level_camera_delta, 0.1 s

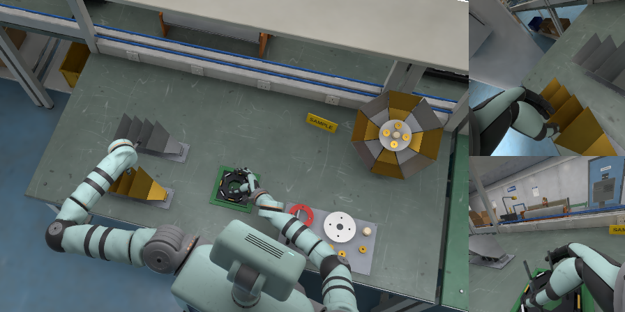R -24 1638 640, -80 56 22, 27 0 96, 68, tips 12 0 106, 17 80 106, 3 81 106. L -390 1534 634, 27 96 -8, 93 -29 -25, 15, tips 13 -25 104, 20 -53 105, 5 -53 105. Base. Camera 1718, -1 91 41, 100 1 0

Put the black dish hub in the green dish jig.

R502500500500500501485t503533498i499478501m500490500 L500500500500500500501t500500500i499500501m500500500
